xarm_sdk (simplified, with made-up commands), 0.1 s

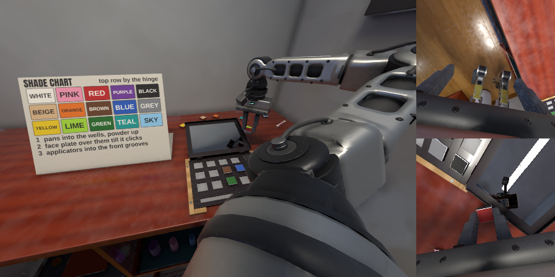R 177 -561 80, 0 -1 -100, 100 -3 0, 27. L 442 147 253, 0 0 -100, 0 -100 0, 110. Base. Head -60 34. Camera 84 -77 350, 41 -72 -57, -87 -50 0
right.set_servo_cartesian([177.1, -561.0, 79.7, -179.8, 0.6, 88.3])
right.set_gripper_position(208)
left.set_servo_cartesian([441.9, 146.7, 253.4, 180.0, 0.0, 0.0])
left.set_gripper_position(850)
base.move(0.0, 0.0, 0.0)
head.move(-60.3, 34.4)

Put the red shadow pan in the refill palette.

right.set_servo_cartesian([189.9, -511.2, 78.6, -180.1, -0.1, 101.3])
right.set_gripper_position(0)
left.set_servo_cartesian([442.0, 146.6, 253.3, 180.0, 0.0, 0.0])
head.move(-60.1, 34.4)
